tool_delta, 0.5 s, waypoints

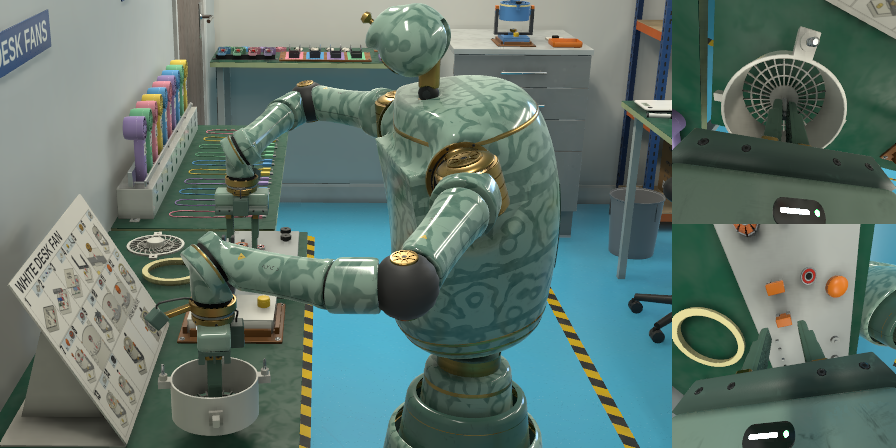R -192 747 1970, 0 100 0, 100 0 1, 38. L -176 737 1316, -1 100 0, -14 0 99, 7. Base. Camera 807, 0 33 94, 100 -1 0

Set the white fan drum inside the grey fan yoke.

R500500500 L480554421500499502493 B500500500
